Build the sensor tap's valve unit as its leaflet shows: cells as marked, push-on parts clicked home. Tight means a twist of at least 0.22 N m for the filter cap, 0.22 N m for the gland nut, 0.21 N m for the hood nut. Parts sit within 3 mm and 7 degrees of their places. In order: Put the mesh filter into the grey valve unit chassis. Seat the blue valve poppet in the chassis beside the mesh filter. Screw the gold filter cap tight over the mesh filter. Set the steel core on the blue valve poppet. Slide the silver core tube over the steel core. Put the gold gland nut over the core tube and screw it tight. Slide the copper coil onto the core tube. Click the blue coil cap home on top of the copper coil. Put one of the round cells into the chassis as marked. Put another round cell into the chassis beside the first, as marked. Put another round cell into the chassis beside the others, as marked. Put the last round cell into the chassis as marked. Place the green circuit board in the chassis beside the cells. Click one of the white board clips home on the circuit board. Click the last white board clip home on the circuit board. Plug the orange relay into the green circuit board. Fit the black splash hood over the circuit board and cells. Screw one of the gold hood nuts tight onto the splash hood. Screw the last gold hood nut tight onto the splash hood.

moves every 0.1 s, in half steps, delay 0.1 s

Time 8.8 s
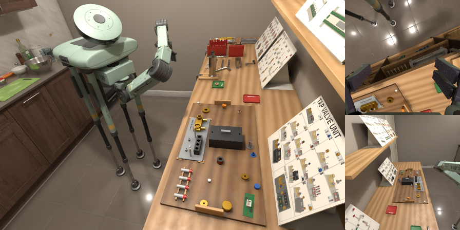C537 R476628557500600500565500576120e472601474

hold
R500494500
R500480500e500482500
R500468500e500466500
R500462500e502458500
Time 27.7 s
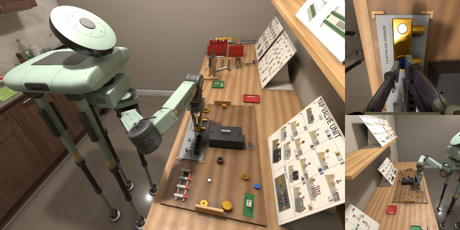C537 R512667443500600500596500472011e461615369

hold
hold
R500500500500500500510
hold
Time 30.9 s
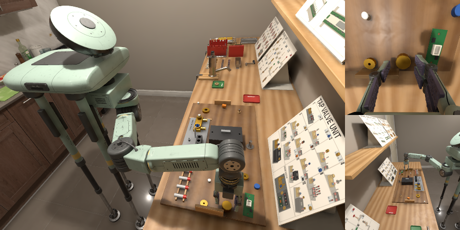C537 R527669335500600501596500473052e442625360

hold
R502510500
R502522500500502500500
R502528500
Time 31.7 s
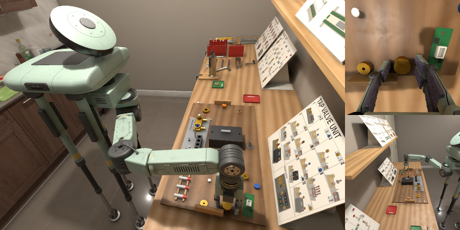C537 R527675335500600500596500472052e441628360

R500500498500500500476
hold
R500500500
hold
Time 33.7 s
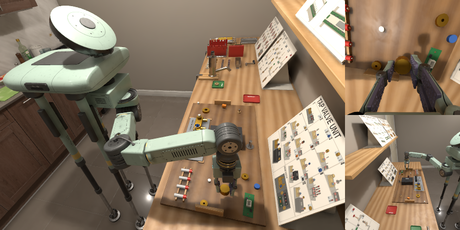C537 R526659349501600499600499501033e439618361

R489468629502422502500
R491486635502420502500
R489494636502420502500
R487494638502418502500
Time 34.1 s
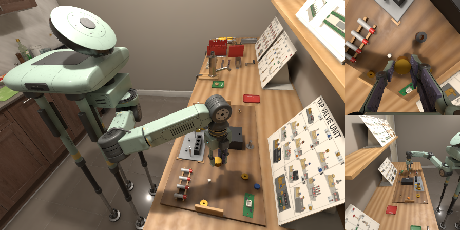C537 R524654376501600499584500554033e437615362

R488494642502416502500
R491496639502416502500e534478513
R491496637502416502500e541472518
R489494636502418502500e553488517
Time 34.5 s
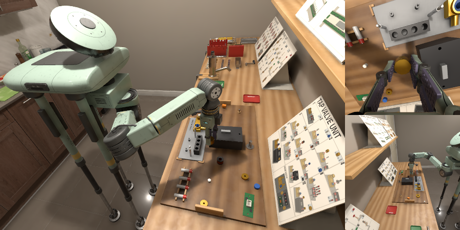C537 R522653406500600499537501593033e444611364

R489494637502418500500e567502518
R489494636502418500500e579504526
R488494640502416502500e591504533
R491496635502420502500e595502543
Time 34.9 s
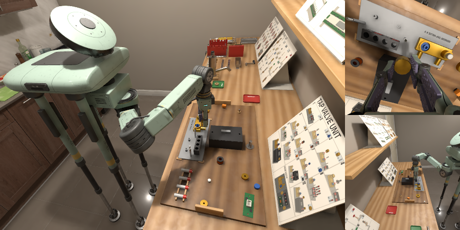C537 R519651434500600500479500598033e460612369

R491502629502424500500
R492510612500434500500
R493526581502452500500
R497540550502468500500
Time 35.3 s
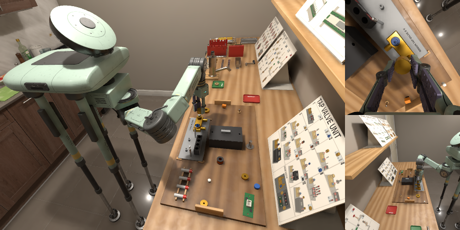C537 R517654458500600499436500577033e478613379

R498546521502486500500
R499540506
R500524500
hold
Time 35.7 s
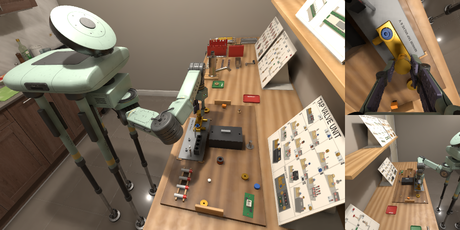C537 R517662460500600500431500572033e480617380

hold
hold
R500500500
R500504500
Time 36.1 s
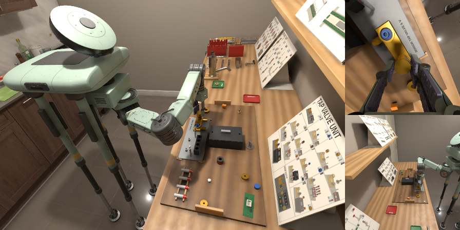C537 R517662460500600500431500573033e480617379

R500508500
R500510500
R500512500
R500512500
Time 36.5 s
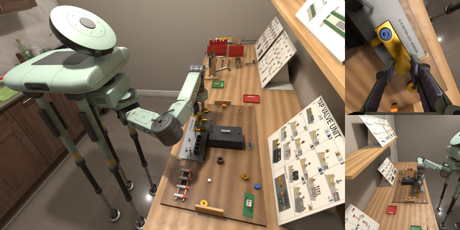C537 R517663460500600500431500573033e480618379

R500500500
hold
hold
hold
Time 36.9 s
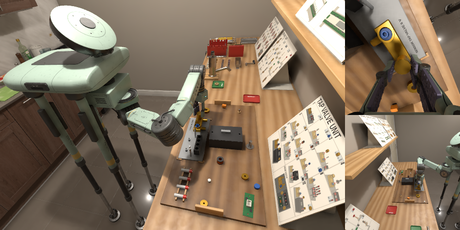C537 R517663460500600500431500573033e480618379

hold
hold
hold
hold
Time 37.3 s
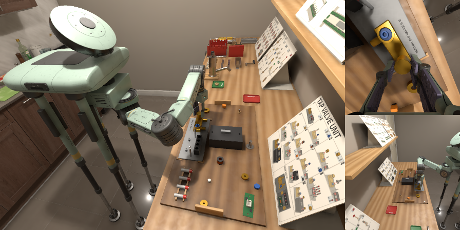C537 R517663460500600500431500573033e480618379

R500502502
R498502500
hold
R498504498
